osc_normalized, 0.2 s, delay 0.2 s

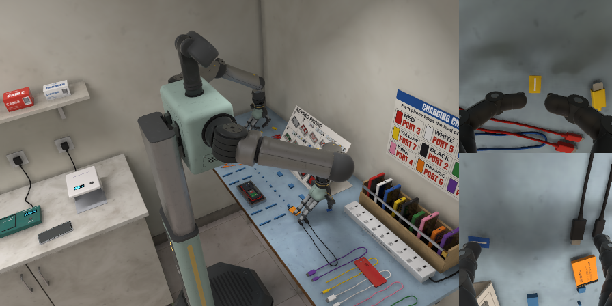R 446 -224 884, -11 1 -99, -99 1 11, 125, tips 0 -71 146, 23 102 129, 0 72 147, -23 99 133. L 577 505 879, 2 1 -100, 100 -2 2, 17, tips 0 18 129, 23 -102 129, 0 -16 130, -23 -103 129. Base. Camera -286 -1141 2066, 29 75 -59, 90 -43 -10

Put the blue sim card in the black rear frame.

[0.050, 0.001, 0.007, 0.000, 0.000, 0.000, -0.55, 0.000, 0.030, 0.003, 0.000, 0.000, 0.000, 0.000, -0.042, 0.004, 0.000, 0.000, 0.000, 0.000, 0.000, 0.000, 0.000, 0.000, 0.000, 0.73, 0.000, 0.000, 0.000, 0.000, 0.000, 0.000, 0.000, 0.000, 0.000, 0.000, 0.000, 0.000, 0.000, 0.000, 0.000]
